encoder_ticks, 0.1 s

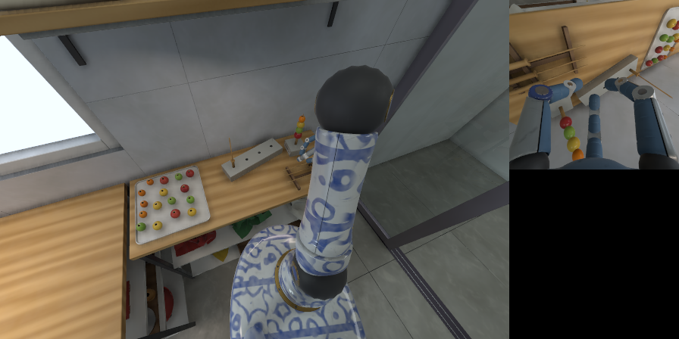R joints -4 25 -44 112 50 75 -133, 444 -87 156, 15 54 -83, 33 77 55, 29, tips 0 -28 146, 23 14 147, -11 7 146. Torso joints 483. Base. Camera 12 144 698, 58 -6 -81, -10 -99 0
2004,2328,1543,3326,2612,2903,536,29,0,-28,146,23,14,147,-11,7,146,483,0,0,2048

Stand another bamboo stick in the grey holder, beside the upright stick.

1954,2304,1517,3336,2544,2813,556,29,0,-28,146,23,14,147,-11,7,146,483,0,0,2048
